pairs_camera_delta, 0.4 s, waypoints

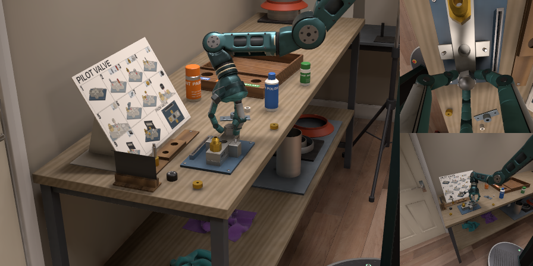R 89 -16 1812, 3 92 40, -54 -32 78, 37, tips 0 -27 152, 23 13 153, -23 13 153. Base. Camera 1636, -3 -91 -40

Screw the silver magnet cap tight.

position x=-1 y=+0 z=+1 rotation rx=+0.6 ry=+15.9 rz=+7.0 grip=-20 thumb thumb_x=+0 thumb_y=+7 thumb_z=-2 index index_x=-11 index_y=-6 index_z=-4 middle middle_x=+10 middle_y=-5 middle_z=-3 | base forward=+0 left=+0 turn_left=+0.0
